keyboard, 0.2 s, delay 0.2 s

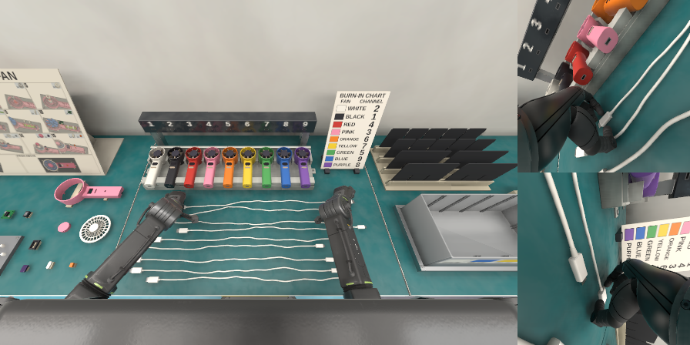R 329 694 339, 68 73 0, 0 0 100, 14, tips 14 20 91, 14 58 92, 5 36 62, -9 34 56, -18 33 50. L -280 697 314, -20 98 -1, 4 0 -100, 12, tips 14 -22 91, 14 -56 91, 5 -37 63, -9 -34 56, -18 -33 50. Base. Head 0 56. Camera 696, 0 83 56, 100 0 0

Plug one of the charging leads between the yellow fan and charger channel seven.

L> f1 x1 thumb 1 -1 0 index 0 -1 0
